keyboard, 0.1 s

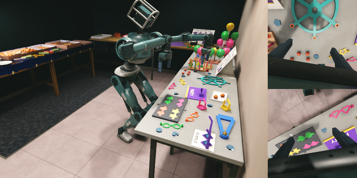R 230 428 1291, 0 100 0, 64 0 77, 110. L 651 467 1615, 0 100 0, -64 0 -77, 110. Base. Camera 1349, 0 42 91, 100 -1 0

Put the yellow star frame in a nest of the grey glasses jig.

R> d4 f2 w3
